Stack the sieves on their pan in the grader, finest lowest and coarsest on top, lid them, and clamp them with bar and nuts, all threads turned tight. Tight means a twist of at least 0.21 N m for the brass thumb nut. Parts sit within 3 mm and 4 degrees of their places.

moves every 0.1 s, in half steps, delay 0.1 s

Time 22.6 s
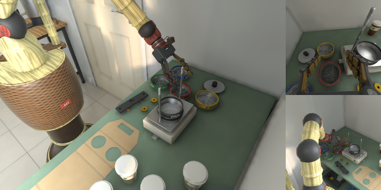C543 R533638415555564447430500428091e425514445

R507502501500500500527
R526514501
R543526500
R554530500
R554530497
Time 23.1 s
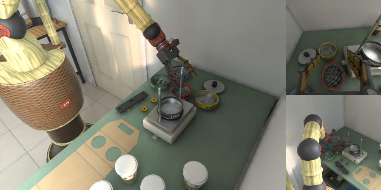C543 R539642415555564447430500428100e429518445

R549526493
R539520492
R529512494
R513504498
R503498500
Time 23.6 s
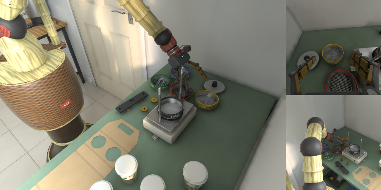C543 R551649414555565447430500429118e439529445

hold
hold
R507504490
R517514481
R525528472
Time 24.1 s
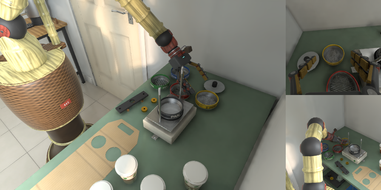C543 R553650412555564447430500428118e441531443

R527538470
R521540476
R515536484
R507528490
R502520491
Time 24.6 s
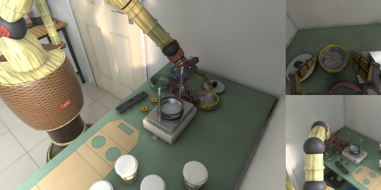C543 R559661406555565447430500428118e446542441

R501508496
hold
R497496500
hold
R496496499500500500473
hold
R499496499
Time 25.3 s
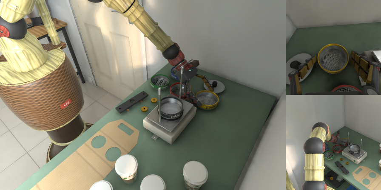C543 R559663406555564447430500428118e446543440

hold
hold
hold
hold
hold
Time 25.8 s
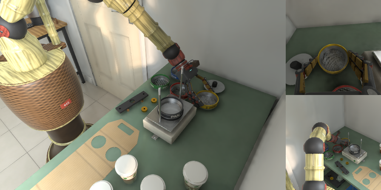C543 R560663406555564447430500428103e446543440

hold
R497474500
R494450500
R483428507
R463426515
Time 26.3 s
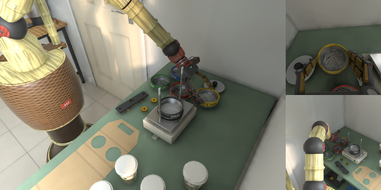C543 R559657406555564447430500428102e445540440

R440428525
R421434531
R410440535
R405442531
R402446520
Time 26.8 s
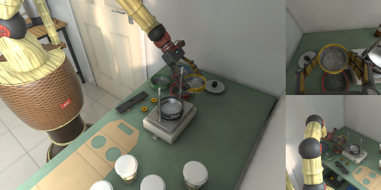C543 R541640413556564447431501428102e432520444

R397452507
R393462490
R391470478
R392480465
R396488458
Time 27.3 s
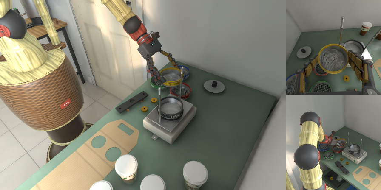C543 R512629412556564447431501428102e409502442

R405500450
R416508449
R435512456
R456510466
R476504482
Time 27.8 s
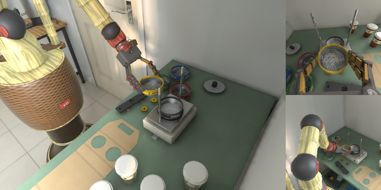C543 R494631401556564447431501428102e398500438

R488500492
hold
R497496500
R500496497
R511496488
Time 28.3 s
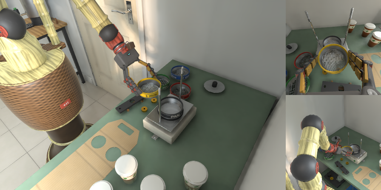C543 R492632399555564447430500428102e396500437

R525498474
R544500459
R558500447
R562498446
R558496447
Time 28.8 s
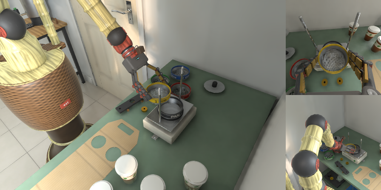C543 R503633390555565447430500428102e403503433

R546498458
R534502468
R516510482
R504514493
R497514500
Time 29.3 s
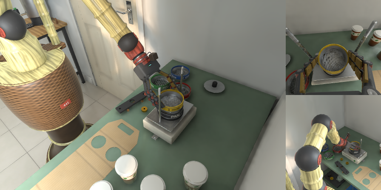C543 R513635381555565447430500428102e410508428

R497514500
R497508500
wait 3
R497498500500500500510
R499496499500500500507
hold
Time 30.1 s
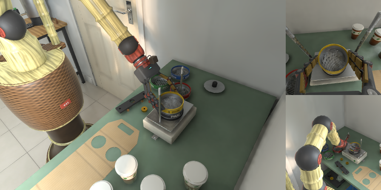C543 R513638381555564446430500428102e412510428

hold
hold
R497496500
hold
hold
hold
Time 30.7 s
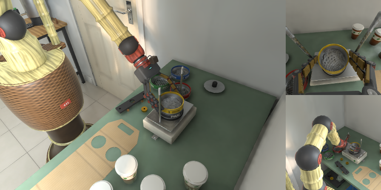C543 R513638381555564446430500428109e412510428

R485480511
R472466526500498500508
R463452545500496500500
R461452562500490500500
R479470581501484501500
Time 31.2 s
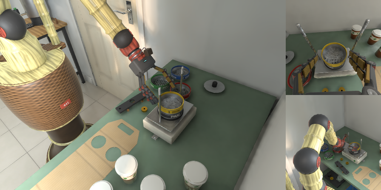C543 R507630390557564449433500426115e403503432

R500496596502480504500
R519516605502474504500
R527524608502470504500
R529528606503468503500
R529528606503466503500
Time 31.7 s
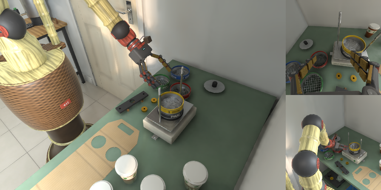C543 R511633414564566461449499414118e403503438

R530530607503466503500
R530530607503466503500
R530532607503466503500
R531530606503468503500
R528530600503472503500
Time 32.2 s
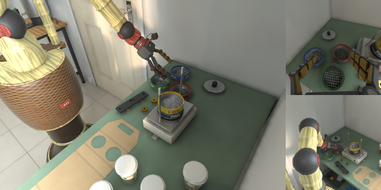C543 R520642442571568482476499403117e406511445

R527526593503476500500
R521520575503482500500
R513512555503488500500
R506504529
R499500510501496499500
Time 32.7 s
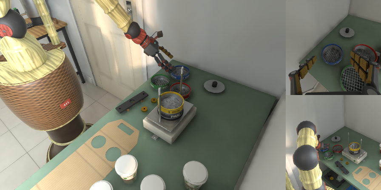C543 R526648462572569494492500400117e412519451

R497496500
hold
R500494500500500500500
hold
R504502498
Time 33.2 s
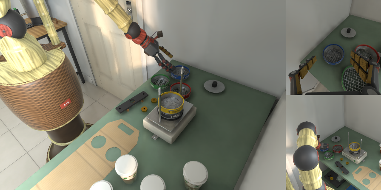C543 R526648462572569495493500400117e411519451

R513510498
R524524497
R532538497
R532544497
R524540497
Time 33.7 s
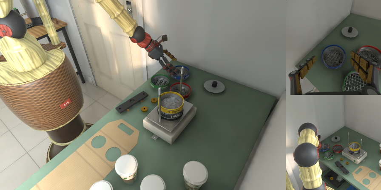C543 R534656461572570495493500400117e418527451

R513532498e530536503
R506524500
R503514500
hold
hold
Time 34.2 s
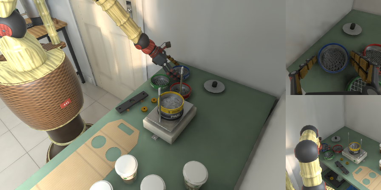C543 R536663461572569495493500400118e422533452

hold
hold
R500496500500500500473
hold
R500496500
hold
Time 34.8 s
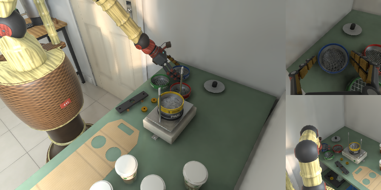C543 R537663461572569495493500400118e422533452

hold
hold
hold
hold
hold
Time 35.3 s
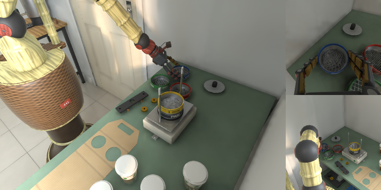C543 R537663461572569495493500400102e422533452

hold
hold
R497474500
R496450496
R486430485500506500500
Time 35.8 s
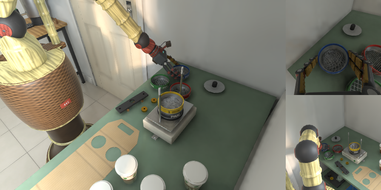C543 R537660461572569495493500400102e422532452

R473428468500512500500
R456430447500520500500
R442438430500524500500
R432444420500528500500
R427448419499530501500
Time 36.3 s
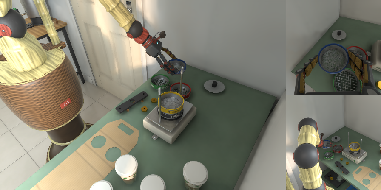C543 R525642447570569483476501403102e412512448

R425450419499532501500
R426452418497534500500
R427456416497534500500
R430458413499534501500
R432464407499532501500
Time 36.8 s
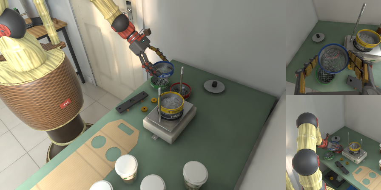C543 R508632429563569466452501412102e403500444

R438468402499530501500
R446474404499526501500
R457480408497524500500
R469488424497518500500
R478492443499512499500
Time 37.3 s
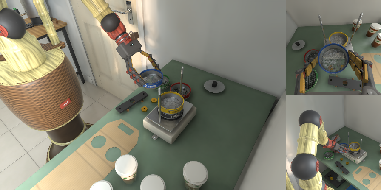C543 R494626404553570452433500426102e396493438

R488494468
hold
hold
hold
R509496487
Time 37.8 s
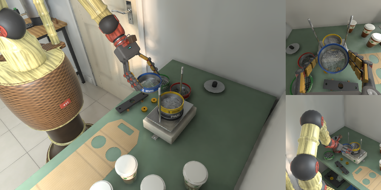C543 R493625399552569450431500428102e395493436

R525498472
R547500456
R559500448500500500500
R562498446
R557496449
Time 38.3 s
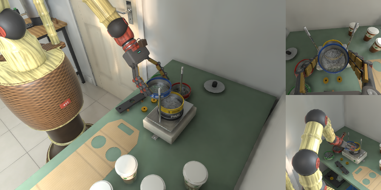C543 R504626389551570450430500428102e402495432

R544498456
R532502467
R516508482
R505512494
R497516500
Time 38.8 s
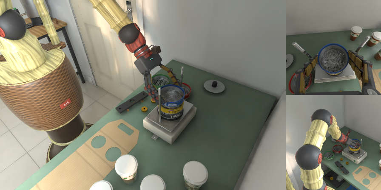C543 R514629380551570450430500428102e411501427

R496514502
hold
R497500500
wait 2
R497498500500500500510
R499498499500500500508
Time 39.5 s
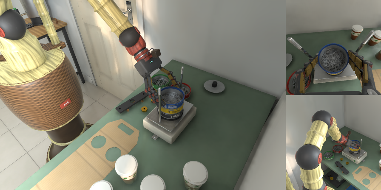C543 R514631381552569450430500428102e411503427

hold
hold
hold
hold
hold
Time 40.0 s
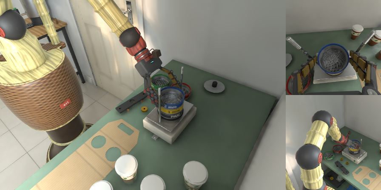C543 R514632381552569450430500428110e412503427

hold
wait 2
R486482509
R474468523
R464454537500502500500
R462454549500506500508
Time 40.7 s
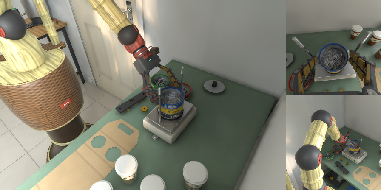C543 R511628384552569450430500428110e407498429

R478474564500510500500
R497500572500512500500
R519526581499514501500
R532540585497518500500
R539548583499520499500
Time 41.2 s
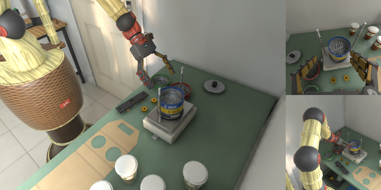C543 R509625400547569445424500434118e409497438

R541550580500520497500
R540550578500518497500
R540550576497518497500
R538548572499516499500
R535542566500512497500
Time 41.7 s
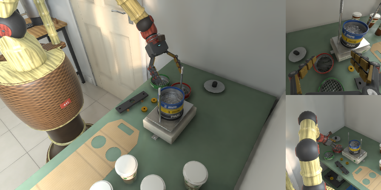C543 R520640421537567436413499450118e428513453

R528532552500508497500
R518522537
R510510519501500499500
hold
R497496500500500500500
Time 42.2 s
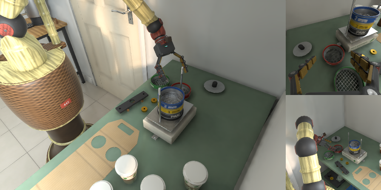C543 R527649434532567433410500457118e436525461

hold
hold
R499496499
hold
hold
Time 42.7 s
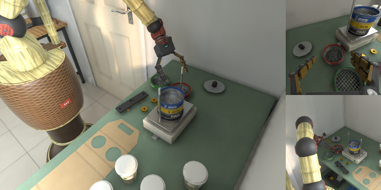C543 R527649434532567433410500457118e436525461

R499494499
hold
hold
hold
R502506489
R507516477
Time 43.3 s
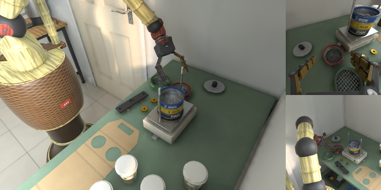C543 R528649433532567433410500457118e436525461

R512532465
R514540464
R510542468
R506536478
R502528486
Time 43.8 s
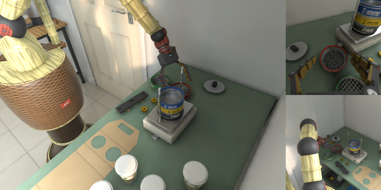C543 R531660425532567433410499457118e441534457

R501520490
R498510496
hold
hold
hold
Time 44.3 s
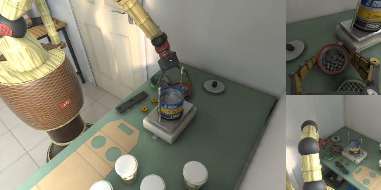C543 R532663424532567433410500457118e442536457

hold
hold
hold
R499496501
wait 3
R496496499501500499473
hold
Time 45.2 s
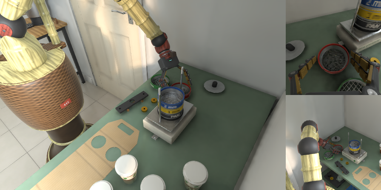C543 R532663424532567433410500457118e442536457

hold
hold
hold
hold
hold
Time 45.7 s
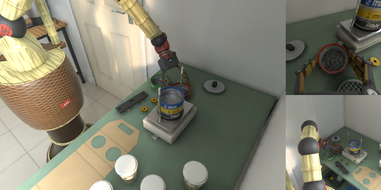C543 R532663424532567433410500457103e442536457

hold
hold
hold
R497476500
R499452499
R498420493500496500500
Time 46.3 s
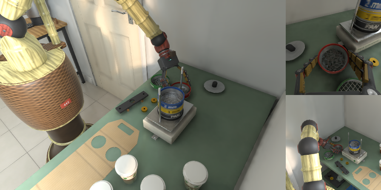C543 R532659424533567433410500456103e441533456

R491404486500492500500
R480402480500488500500
R469408475499488501500
R449416473500486500500
R433418475500484500500
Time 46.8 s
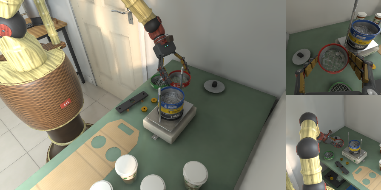C543 R526636419540567438416501446103e427511450

R419426476499484501500
R416430474499484501500
R414442464500484500500
R414452455500484500500
R420468445499488501500
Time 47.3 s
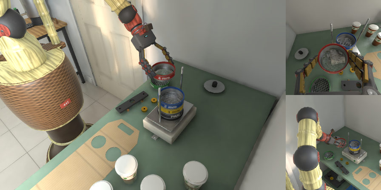C543 R504620411550567445426501433103e402493442

R432482442499490501500
R450496448499492501500
R467500459500496500500
R482500478
R491498492500500500500
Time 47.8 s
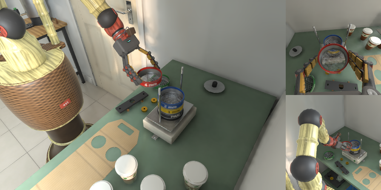C543 R493619399553567448430500428103e392489437

hold
hold
R511496488
R527496473
R546498458
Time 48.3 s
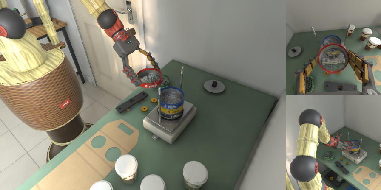C543 R494619398553567448430500428103e392490436

R558498447
R562498446
R558496447
R546498458
R532502467
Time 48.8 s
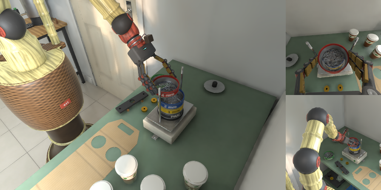C543 R511620383553568449430500428103e405495429

R516508482
R505514494
R497516500
R497514500
R497506500
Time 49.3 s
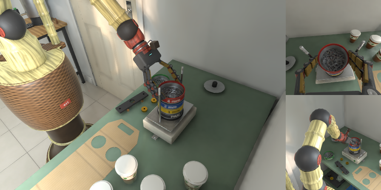C543 R513624381553567448430500428103e408499428

hold
hold
R496498499500500500510
R496498499500500500507
hold
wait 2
